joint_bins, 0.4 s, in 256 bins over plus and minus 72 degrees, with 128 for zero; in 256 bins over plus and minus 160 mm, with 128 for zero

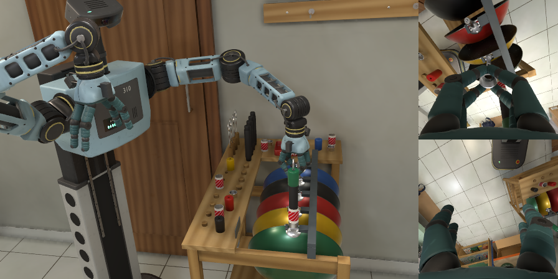R joints 154 59 -118 106 128 -109 -44, 369 -272 494, 0 0 -100, 0 100 0, 112, tips 19 -66 131, 19 66 131, -19 66 131, -19 -66 131. L joints 98 36 -118 65 -74 73 21, 585 281 175, 0 0 -100, 100 -6 0, 0, tips 20 4 129, 19 -8 130, -19 -11 130, -19 11 131. Torso joints 731. Base. Camera 1104 -832 847, -56 72 -40, 81 58 -8

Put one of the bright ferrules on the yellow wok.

128 128 128 128 128 128 128 255 128 128 128 128 128 128 128 128 128 128 128 128 118 124 128 121 127 120 125 0 128 128 128 128 128 128 128 128 128 128 128 128 128 128 128 128
